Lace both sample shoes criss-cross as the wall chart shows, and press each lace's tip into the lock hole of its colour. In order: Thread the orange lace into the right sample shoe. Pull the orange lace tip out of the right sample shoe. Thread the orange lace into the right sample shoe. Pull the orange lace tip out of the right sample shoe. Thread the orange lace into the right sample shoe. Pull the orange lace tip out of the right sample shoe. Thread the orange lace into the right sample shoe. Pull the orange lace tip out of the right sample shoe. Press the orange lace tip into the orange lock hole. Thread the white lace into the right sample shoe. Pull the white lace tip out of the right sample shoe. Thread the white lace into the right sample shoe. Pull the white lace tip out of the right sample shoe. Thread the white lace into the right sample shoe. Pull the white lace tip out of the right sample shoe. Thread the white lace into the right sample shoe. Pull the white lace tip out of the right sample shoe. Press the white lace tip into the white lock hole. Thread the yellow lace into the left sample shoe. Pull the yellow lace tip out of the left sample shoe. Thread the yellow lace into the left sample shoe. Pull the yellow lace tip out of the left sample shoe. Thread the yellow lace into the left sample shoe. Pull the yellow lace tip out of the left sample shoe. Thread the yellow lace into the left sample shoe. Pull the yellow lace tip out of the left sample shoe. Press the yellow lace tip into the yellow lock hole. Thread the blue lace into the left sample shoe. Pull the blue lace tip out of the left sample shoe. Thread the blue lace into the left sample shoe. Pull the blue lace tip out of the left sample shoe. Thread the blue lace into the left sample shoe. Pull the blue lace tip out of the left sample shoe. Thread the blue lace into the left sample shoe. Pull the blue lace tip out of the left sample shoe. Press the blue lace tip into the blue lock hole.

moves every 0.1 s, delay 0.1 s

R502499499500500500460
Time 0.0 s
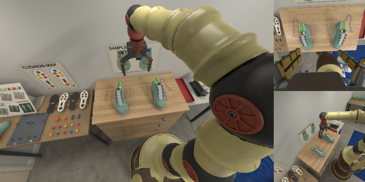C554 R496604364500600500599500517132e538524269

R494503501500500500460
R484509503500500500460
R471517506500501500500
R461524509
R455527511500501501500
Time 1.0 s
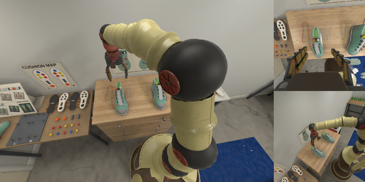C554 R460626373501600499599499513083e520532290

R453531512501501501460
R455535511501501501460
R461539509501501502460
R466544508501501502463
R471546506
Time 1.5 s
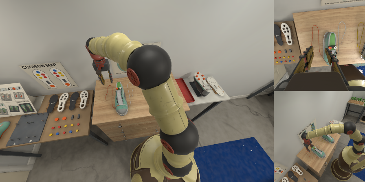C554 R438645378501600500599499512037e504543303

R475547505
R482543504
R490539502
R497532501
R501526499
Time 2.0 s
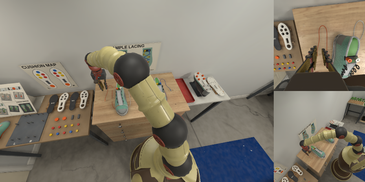C554 R429667380500600500599500511019e495553310

R502518499
R502509499
R501502500
hold
R502499499
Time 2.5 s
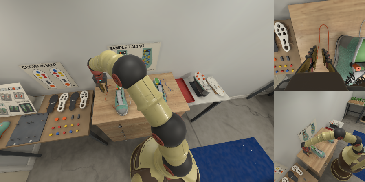C554 R429673380500600500599500511019e494554312

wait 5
R502497499
hold
R502497499
hold
R502498499
R502499498
R500505493
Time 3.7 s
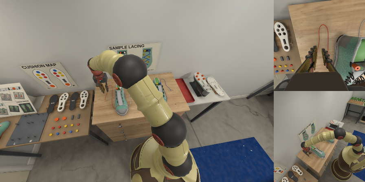C554 R430672380500600500599500511019e494554311

R498514487
R497521483500501500500
R496522482
R497518484500501500500
R499514488
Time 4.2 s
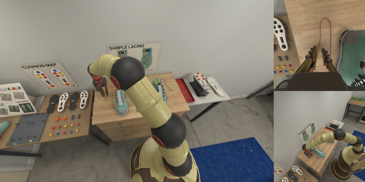C554 R428681373500600500599500511019e492556310

R500511493
R500508497
R500504499
R501501500500500501491
R501501500500500500491
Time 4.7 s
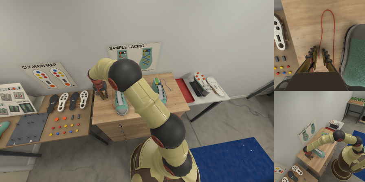C554 R427686371500600500599500510018e490557311

R501501500500500500491
hold
R502501499500500500485
hold
hold
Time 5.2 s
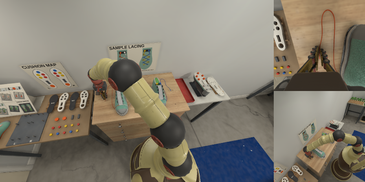C554 R427686372500600500599500510003e490557311

hold
hold
hold
hold
R503489498500499500500
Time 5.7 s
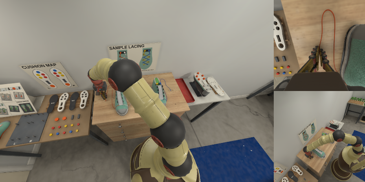C554 R427686371500600500599500510002e490557310

R504479496501496501500
R508473490503487503500
R514477482504476504500
R518479479505470504500
R519480478506468504500
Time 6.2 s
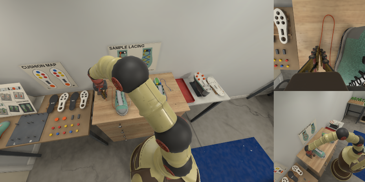C554 R431677366495600504594503533002e499547301

R518481478507467503500
R518482478508467502500
R518483478508467502500
R518483478509468502500
R519484478509468501500
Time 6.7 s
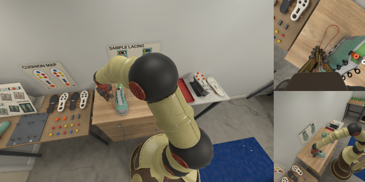C554 R439668356485598512560499580002e513536287

R519484478510468500500
R518485478511468500500
R518485478512468500500
R519486478512469499500
R520487481512471498500
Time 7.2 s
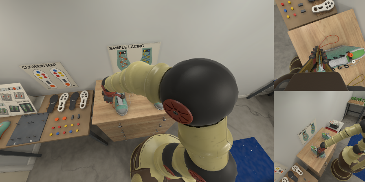C554 R448661345474594520508481598002e528530273

R522494490510478498500
R524501500506486499500
R522506508
R518506511501498500500
R512504508
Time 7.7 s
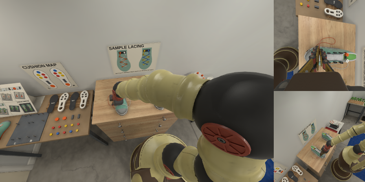C554 R458660343469592524480469593002e534530268

R508502503
hold
hold
R502499500
hold
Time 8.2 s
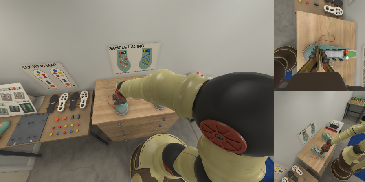C554 R461662345470592524480469593002e534530268

hold
R501499500
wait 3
R502500501
hold
hold
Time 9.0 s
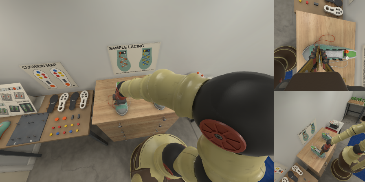C554 R460662345470592524480469593002e534530268

hold
hold
R501500500
R502502500
R502504501
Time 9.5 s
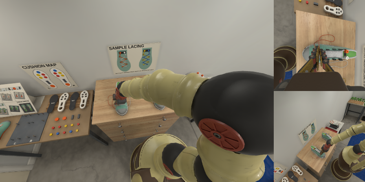C554 R460662345470592524480469593002e534530269

R503503502
R504501502
R505500502
R506500501
R507500502
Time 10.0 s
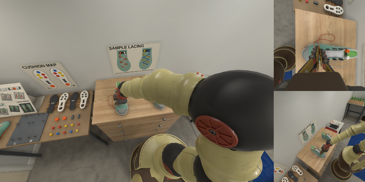C554 R462664346470592524480469593002e534530269

R507500502
R507501502
R507501502
R507501502
R506500502
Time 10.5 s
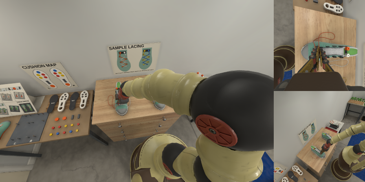C554 R464664347469592524480469593002e534531269

hold
hold
R502499501
hold
R502499500
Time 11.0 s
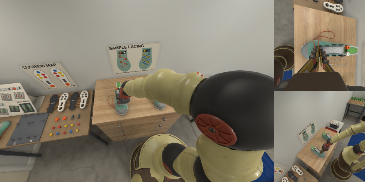C554 R465664348469592524480469593002e534531270

R502499500500500500514
R502499500500500500510
hold
hold
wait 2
R502498499
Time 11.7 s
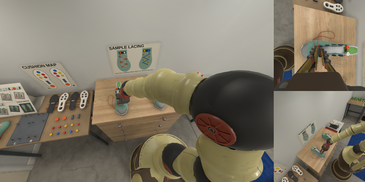C554 R465664348470592524480469593012e534531270

R506491498499499503500
R511484497497499507500
R514486499495498513500
R513493501494497517500
R511498504494496520500
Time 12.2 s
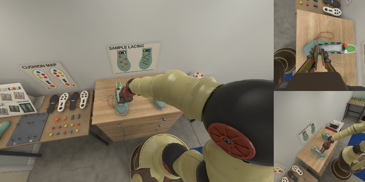C554 R469660348457588519481471594012e539533265

R509499506495496521500
R510500506494496522500
R509499505496497517500
R507500503498498510500
hold
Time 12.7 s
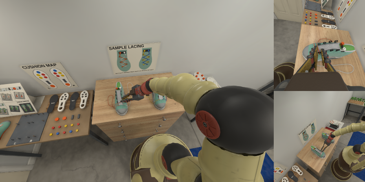C554 R473659350429570508485474595012e540540271

R502501499
hold
hold
hold
R503502501497500506500
R505505501494499513500
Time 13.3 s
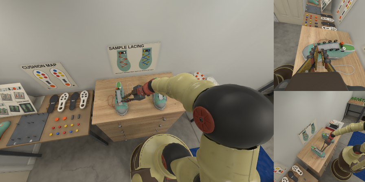C554 R473660350428569507485474595012e540541273

R506508502493499517500
R504508503493499517500
R504508503493499516500
R504507502493499516500
R502506501495499513500
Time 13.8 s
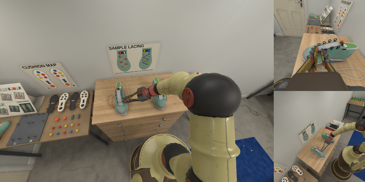C554 R475664351412547498488483598012e542551291

R499505501496500510500
R496504500498500505500
R495503498
Re496510489
Re497510489
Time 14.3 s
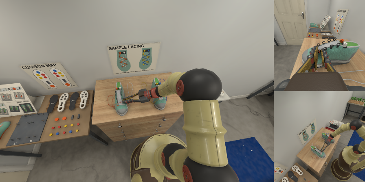C554 R474666352407537495489486598011e542555296

hold
hold
R499499500500500501500
R501499500500500501488
hold
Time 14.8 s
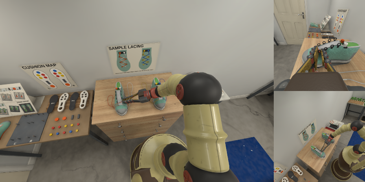C554 R474666352407537495489486598012e542556295

R501499499
hold
hold
hold
hold
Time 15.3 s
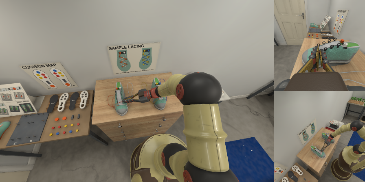C554 R474666352407536495489486598002e542556295

hold
hold
R503497500
R505496500
hold
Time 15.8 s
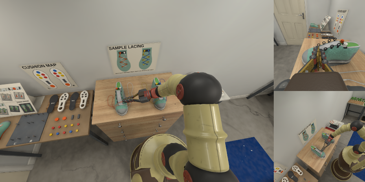C554 R475666352407536495489486598000e543556295

hold
hold
R500495498503501493514
R499491497506501486512
R498487496509501482500
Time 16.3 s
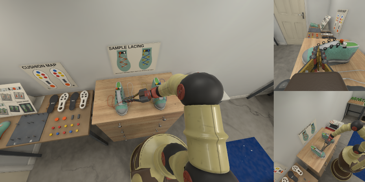C554 R475665351409542497489484598000e542552287

R499488495508501482500
R498489496508501482500
R498491498507501483500
R499494499505501488500
R501497500503501494500
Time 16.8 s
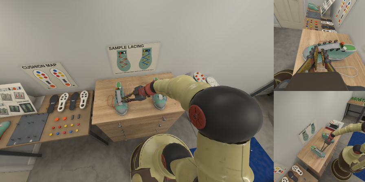C554 R473660350426567506485475596012e541543270

R502499500501500498500
hold
hold
hold
hold
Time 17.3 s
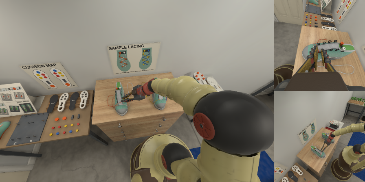C554 R473660350429570508485474595012e541543269

R497499497501502491500
R493499494503504481500
R490497493505505477500
R491497494505506478500
R491496495505506480500
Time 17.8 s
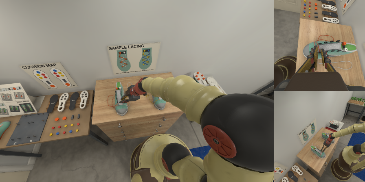C554 R470660348452586516484474595012e540536264

R490497495505505482500
R490499495504504483500
R491501497504504485500
R491505500503503489500e481497514
R493508501502502494500e482501513
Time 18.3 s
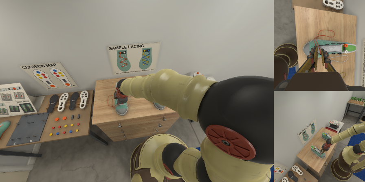C554 R464661346480594526483471594012e534530267

R496507501e487502510
R500504500e492502505
Re495501503
R502499499
hold
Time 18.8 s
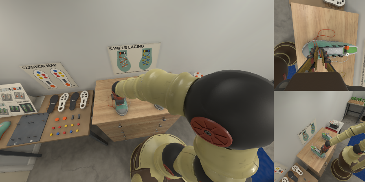C554 R463663346482595526483470594012e532531270

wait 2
R501500499
R501502499
R501504500
R501504501
R501504501
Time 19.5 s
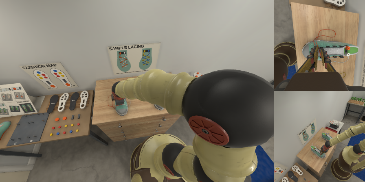C554 R463665346482595526483471594012e531531271

R501505501
R502499499
hold
hold
hold
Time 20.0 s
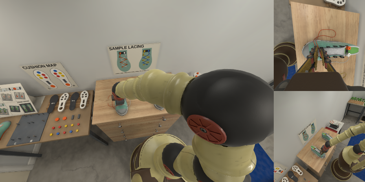C554 R463665346482595527483470594012e531531271

hold
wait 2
R503499500
hold
R502501500
R501503501
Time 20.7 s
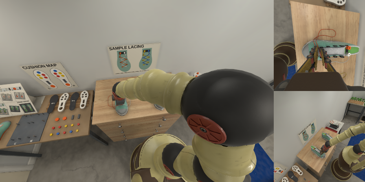C554 R463665347482595526483471594012e531531271

R501504501
R501503501
hold
hold
hold
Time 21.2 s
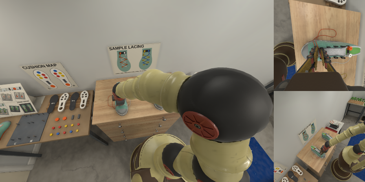C554 R463667347482595526483471594012e530532272

hold
R501499500500500500488
hold
hold
hold
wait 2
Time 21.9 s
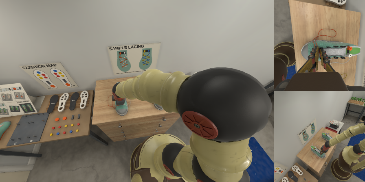C554 R463667347482595526483471594000e530532272

hold
hold
R502499499500500500512
hold
hold
hold
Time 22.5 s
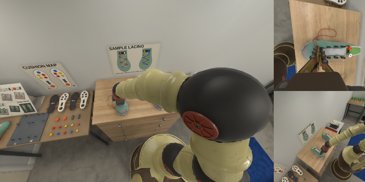C554 R463667347482595526483471594000e530532272

hold
hold
hold
hold
R501499500500500499500
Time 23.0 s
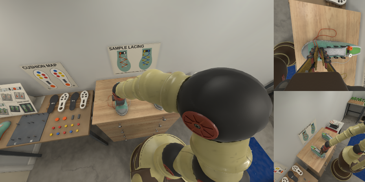C554 R463667347482595526483471594012e530532272

R500499500499502497500
R500499500499503496500
R500500501499502497500
R501501501
R502499500
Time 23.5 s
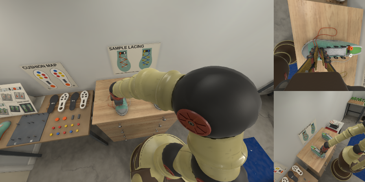C554 R462667347487596525484473595012e528532274

hold
R501499500
hold
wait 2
R502499499502500500500
R502499498508501499500
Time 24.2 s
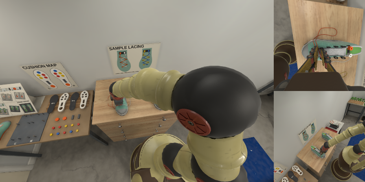C554 R462667347487596526484473595012e528532273

R501499497511501499500
R500501497508501499500
R502499501496500501500
hold
hold
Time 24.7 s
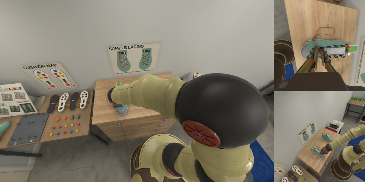C554 R463667347488594531485467593012e528532273

hold
R501499500500500500500
hold
R502492498500500500506
R503481496
